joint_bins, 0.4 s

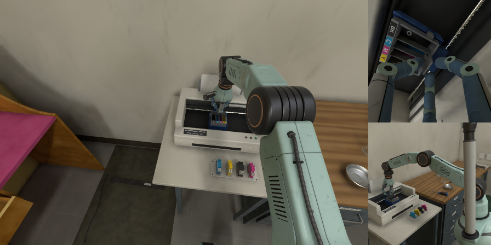R joints -10 53 51 -3 62 10, 655 118 136, 7 0 -100, 100 1 7, 22, tips 0 -19 147, 16 9 146, -17 10 146. Torso joints 249. Base. Camera 50 220 751, 62 8 -78, 13 -99 0

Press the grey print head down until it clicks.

127 114 145 128 132 130 41 128 128 128 128 128 128 128 128 128 128 128 128 128
